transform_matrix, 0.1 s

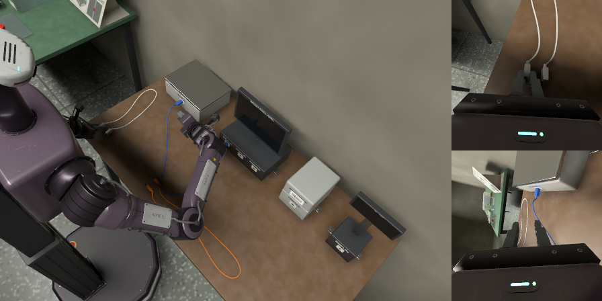R 556 38 951, 22 86 -46, 27 -50 -82, 30. L 304 303 829, 68 14 -72, 20 -98 0, 11. Base. Camera 37 -641 2069, 41 34 -85, 73 -68 8
right matrix: 0.936 0.271 0.224 0.556 -0.061 -0.504 0.862 0.038 0.347 -0.820 -0.455 0.951; gripper: 0.030
left matrix: 0.706 0.202 0.679 0.304 0.145 -0.979 0.141 0.303 0.693 -0.001 -0.721 0.829; gripper: 0.011
base: 0.000 0.000 0.000

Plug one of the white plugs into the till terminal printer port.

right matrix: 0.935 0.282 0.217 0.555 -0.043 -0.514 0.856 0.035 0.353 -0.810 -0.469 0.953
left matrix: 0.685 0.150 0.713 0.312 0.103 -0.989 0.109 0.296 0.721 -0.001 -0.693 0.860; gripper: 0.000
